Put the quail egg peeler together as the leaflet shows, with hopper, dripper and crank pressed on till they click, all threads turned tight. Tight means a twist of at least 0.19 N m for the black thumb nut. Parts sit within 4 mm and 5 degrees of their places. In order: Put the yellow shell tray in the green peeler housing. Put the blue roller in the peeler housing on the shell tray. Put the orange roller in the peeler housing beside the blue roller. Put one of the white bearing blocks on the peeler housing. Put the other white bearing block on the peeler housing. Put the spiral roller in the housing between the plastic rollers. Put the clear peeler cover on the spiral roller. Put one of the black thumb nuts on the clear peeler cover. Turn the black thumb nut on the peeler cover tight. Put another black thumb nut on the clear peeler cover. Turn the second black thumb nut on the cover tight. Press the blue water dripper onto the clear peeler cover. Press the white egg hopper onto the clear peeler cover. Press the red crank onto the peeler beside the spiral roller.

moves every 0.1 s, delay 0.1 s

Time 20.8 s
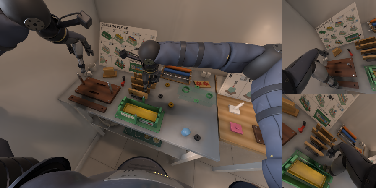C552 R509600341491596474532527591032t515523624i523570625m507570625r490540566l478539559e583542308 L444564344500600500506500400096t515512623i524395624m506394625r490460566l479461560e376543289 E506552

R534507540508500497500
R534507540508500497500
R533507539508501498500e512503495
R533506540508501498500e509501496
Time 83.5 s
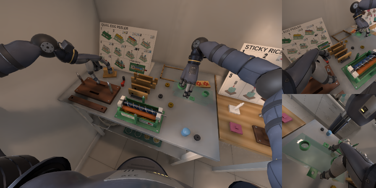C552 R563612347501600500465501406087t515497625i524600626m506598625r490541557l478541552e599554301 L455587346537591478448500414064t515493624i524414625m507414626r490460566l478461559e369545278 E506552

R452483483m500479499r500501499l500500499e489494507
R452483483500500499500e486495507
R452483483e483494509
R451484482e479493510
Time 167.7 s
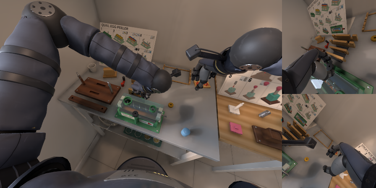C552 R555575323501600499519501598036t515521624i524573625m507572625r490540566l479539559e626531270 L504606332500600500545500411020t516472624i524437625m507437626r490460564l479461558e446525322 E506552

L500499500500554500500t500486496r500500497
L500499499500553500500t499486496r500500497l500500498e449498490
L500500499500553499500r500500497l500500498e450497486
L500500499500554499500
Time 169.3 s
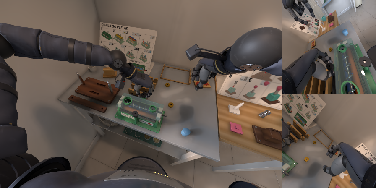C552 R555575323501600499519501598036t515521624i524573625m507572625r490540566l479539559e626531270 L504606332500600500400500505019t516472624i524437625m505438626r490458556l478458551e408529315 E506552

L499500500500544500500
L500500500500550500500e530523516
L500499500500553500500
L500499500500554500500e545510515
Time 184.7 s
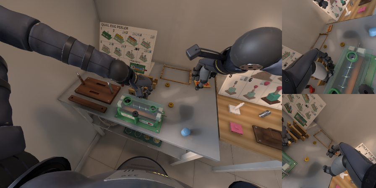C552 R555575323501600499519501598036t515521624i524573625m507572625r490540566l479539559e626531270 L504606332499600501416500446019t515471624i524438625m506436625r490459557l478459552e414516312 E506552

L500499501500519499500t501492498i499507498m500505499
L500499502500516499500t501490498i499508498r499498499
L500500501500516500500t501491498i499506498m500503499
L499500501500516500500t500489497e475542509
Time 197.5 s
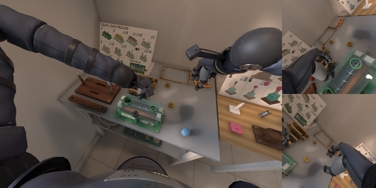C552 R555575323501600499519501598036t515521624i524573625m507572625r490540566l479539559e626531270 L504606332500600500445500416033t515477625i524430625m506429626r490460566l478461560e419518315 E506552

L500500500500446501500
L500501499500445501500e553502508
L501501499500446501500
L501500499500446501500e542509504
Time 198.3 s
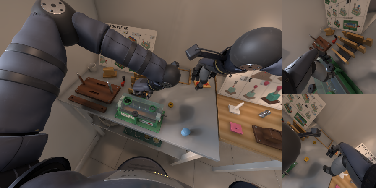C552 R555575323501600499519501598036t515521624i524573625m507572625r490540566l479539559e626531270 L503606332500600500580500440033t515477625i524430625m506429626r490460566l478461560e454523321 E506552

L500500499t500495500i500505500m500506500
Lt500495500i500505500m500505500
Lt500495500i500505500m499500500
Lt500500499i500505500m500499500
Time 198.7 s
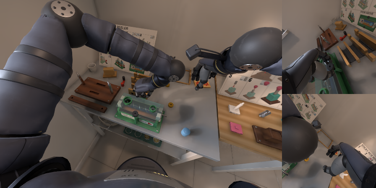C552 R555575323501600499519501598036t515521624i524573625m507572625r490540566l479539559e626531270 L504606332500600500594500467022t515473625i524435625m506435626r490460566l478461560e457524321 E506552

L500500500499510500500t501493498i499503499m500504498
L499500500499531500500t501487496i499506497m500508497r500500497l501500497
L499500500500548500500i499505498e480485497
L500500500500554500500t501485496i499506498r500500497
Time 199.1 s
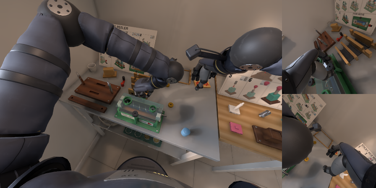C552 R555575323501600499519501598036t515521624i524573625m507572625r490540566l479539559e626531270 L503606332499600499586500449020t515471624i524437625m506436625r490460565l479461559e454523321 E506552

L500500500500554500500t501483495i499507498m500507498r500500497l501500497e461499501
L500499500500554499500t501482494i498508497m500508497
L499500500500553499500t501480494i498509497m500509497r500500497
L499500500500553499500r500500497l500500498e449499491
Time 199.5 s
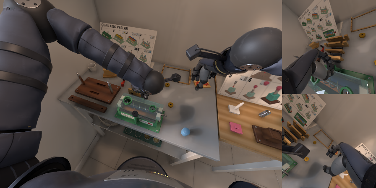C552 R555575323501600499519501598036t515521624i524573625m507572625r490540566l479539559e626531270 L504606332499600499522500402019t516471624i524437625m506437625r490460561l479461555e439521320 E506552

L500499500500554500500l500500498
L500500500500554500500r500499497l500500498e453500486
L499500501500549499500
L499500501500539499500t500481494l500499499e481491489
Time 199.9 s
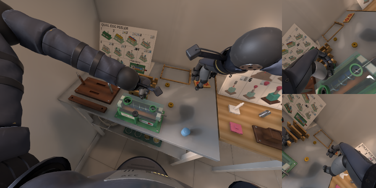C552 R555575323501600499519501598036t515521624i524573625m507572625r490540566l479539559e626531270 L504606332499600500454499411018t516470624i524437625m506436625r490460559l479461553e418520316 E506552

L500500500500531499500
L500500500499528500500r499499499l500499499
L500500501499525500500e508483494
L500500502500522500500e498503500
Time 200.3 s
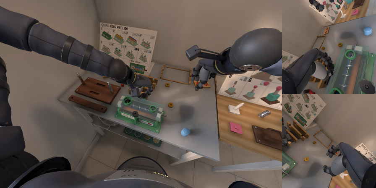C552 R555575323501600499519501598036t515521624i524573625m507572625r490540566l479539559e626531270 L503606332500600500413500450018t515470624i524437625m506436625r490459557l479460552e415515312 E506552

L500499501500520499500m499510496r500498499l500499499
L500500501500520499500
L500500501500520500500
L500500501500522501500
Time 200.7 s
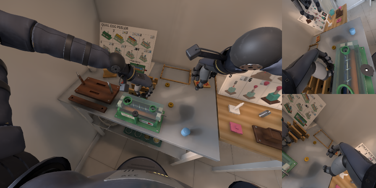C552 R555575323501600499519501598036t515521624i524573625m507572625r490540566l479539559e626531270 L504606332500600500401500484018t516470624i524437625m506437625r490457556l478459551e411521313 E506552

L501500501500530500500
L500500501500538500500
L500500501500544500500e518531514
L500500501500550500500
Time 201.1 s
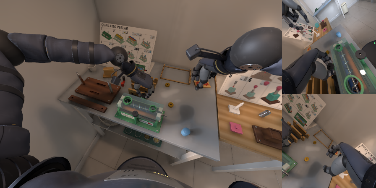C552 R555575323501600499519501598036t515521624i524573625m507572625r490540566l479539559e626531270 L504606332500600500404500527018t516470624i523437625m505437625r490457556l478459551e409537317 E506552

L501500501500554500500t498481493e541516517
L501500501499555501500
L501499500500555501500e551505513
L501499500500554501500
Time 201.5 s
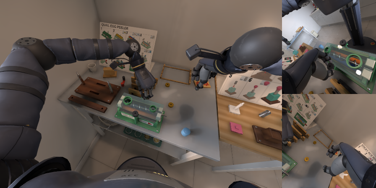C552 R555575323501600499519501598036t515521624i524573625m507572625r490540566l479539559e626531270 L504606332501600500449500586018t516470624i523437625m505437625r490457556l478459551e424545323 E506552

L501499500500554501500e549500506
L501499500500555501500
L501499500501543501500
L501499499500522501500e518496500
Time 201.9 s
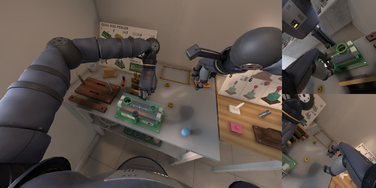C552 R555575323501600499519501598036t515521624i524573625m507572625r490540566l479539559e626530270 L504606332501600499516501599018t516470624i523437625m505437625r490457556l478459551e443546326 E506552

hold
L500499500501501501500t496482494i499510497
hold
hold
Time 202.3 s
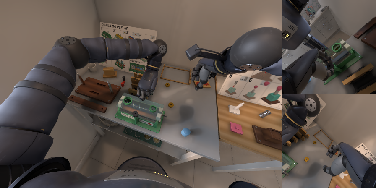C552 R555575323501600499519501598036t515521624i524573625m507572625r490540566l479539559e626531270 L504606332501600499544501590018t516470624i524437625m505437625r490457556l478459551e447545326 E506552

Lt498491498i499505499m500505499
Lt501500500i499500500m500501500
Lt500501500i500498500m500499500
L500500500500497500500t500502500i500497500m500497500
L500500500500480500500t499503500i500496500m500496500
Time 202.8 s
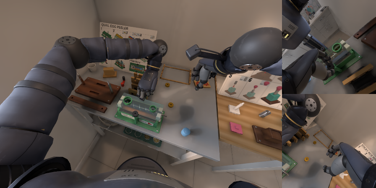C552 R555575323501600499519501598036t515521624i524573625m507572625r490540566l479539559e626531270 L504606332500600499544500590021t517472624i524435625m505436626r490457556l478459551e447545326 E506552

L499500500500462500500t499505500i500495500m500494500r500501502l500501501
L499500500500453500500t499504500r500503503l501502505e464500498
L499500500500452500500m501497500r500502506l500501504
L499499500500452500500t499501500r500501504l501502504
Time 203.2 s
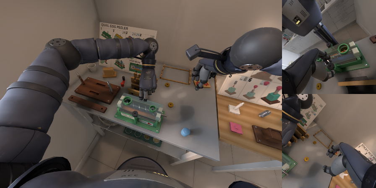C552 R555575323501600499519501598036t515521624i524573625m507572625r490540566l479539559e626531270 L504606332500600500499500600031t516476624i524430625m505430626r490458557l478460552e438546325 E506552

L499500499500454500500t499495500i500504500m501505500r500500507l501501505e457498491
L500500499500471499500i500505500m500506499
L500500499499489499500i500505500m500506499
L500500500t500496500i500505500m500506500
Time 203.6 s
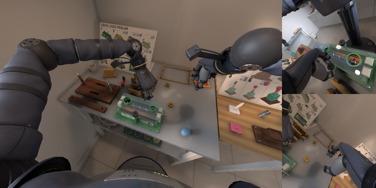C552 R555575323501600499519501598036t515521624i524573625m507572625r490540566l479539559e626531270 L504606332500600500443500582025t515473624i524432625m506433626r490460565l479461558e423545323 E506552

L500500500500500500500t500501500i500505500
Li500505500m500499500
L499500500500503500500t501491498i499504499m500503498
L499501501500515500500t502475492i498510496m500510495r500500497l500499498
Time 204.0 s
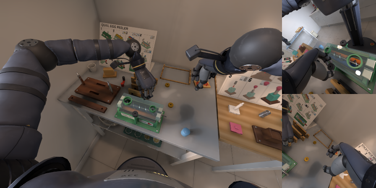C552 R555575323501600499519501598036t515521624i524573625m507572625r490540566l479539559e626531270 L504606332500600500441500581022t515474625i524437626m506437626r490460566l479461559e422545323 E506552

L500501501500528500500t504465486i497517493m499517492l501500497e525502506
L500500500500535500500t502471489i498516494m499515494r500500497l501500497
L500500499500537500500t501469487i497518493m499516493r500500497l501499497e532499505
L500500499500537500500t501465484i497520492m500517492r500500497l500500498
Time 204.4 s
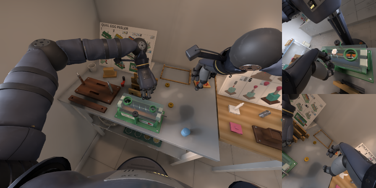C552 R555575323501600499519501598036t515521624i524573625m507572625r490540566l479539559e626531270 L504606332501600499472501596018t518470624i524436625m505438625r490460563l479461557e430546325 E506552

L500500500500536501500t500463483r500500497l500500498
L500500500500536501500t498464483i497520492r500500497l500500498e530496501
L500500500501534500500t495464483m500517491l500499498
L499500500501522500500t494465483r500499497l500499498
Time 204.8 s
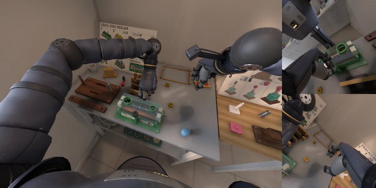C552 R555575323501600499519501598036t515521624i524573625m507572625r490540566l479539559e626531270 L504606332500600499526501597016t522469624i525438625m505439625r490460560l479461554e444546326 E506552

hold
Lt493465483m501516492l500499499
hold
Lt495473489i497515495m501512494r500499499
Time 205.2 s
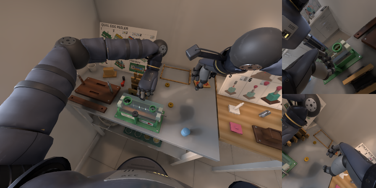C552 R555575323501600499519501598036t515521624i524573625m507572625r490540566l479539559e626531270 L504606332500600500544500590016t521469624i525437625m504439625r490459557l478459552e447545326 E506552

Lt497490497i499505498m500504498r500499500
Lt500501500i500499500m499499500r500500501l500501500
Lt500502500i500498500m500498500r500501500
L499500500500497500500t500503500i500497500m500497500r500501500
L499500500500480500500t499504500i500496500m500496500
